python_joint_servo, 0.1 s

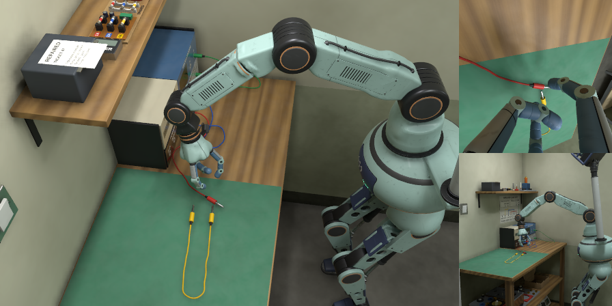R joints 5 52 71 13 64 -140, 548 -2 67, -21 22 -95, -58 76 30, 46, tips 0 29 102, 28 16 146, -28 16 147. Torso joints 278. Base. Camera 537 906 1211, -4 -66 -75, -100 9 -2
arm.servo_j([0.090, 0.900, 1.243, 0.235, 1.114, -2.451])
arm.gripper.move(0.046)
arm.move_thumb(0.000, 0.029, 0.102)
arm.move_index(0.028, 0.016, 0.146)
arm.move_middle(-0.028, 0.016, 0.147)
torso.move(0.278)
base.move(0.000, 0.000, 0.000)

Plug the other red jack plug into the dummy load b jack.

arm.servo_j([0.063, 0.933, 1.189, 0.249, 1.159, -2.550])
